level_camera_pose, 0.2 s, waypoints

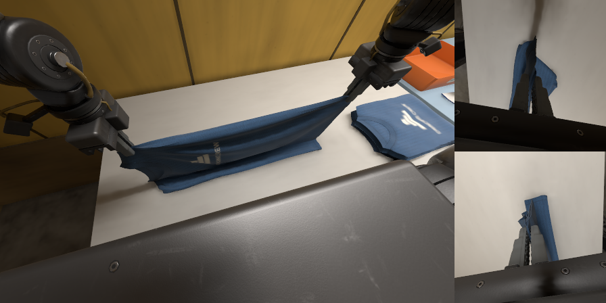R 361 306 365, 5 100 6, 26 4 -96, 5. L -234 306 184, 0 100 0, -26 0 97, 7. Base. Head -15 60. Camera 1351, 0 87 50, 100 0 0
R590577341505600506526504404005 L442576296500600500474500597007 B500500500 E500500

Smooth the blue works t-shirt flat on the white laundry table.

R589578346505600502526501403007 L440578301500600500474500597007
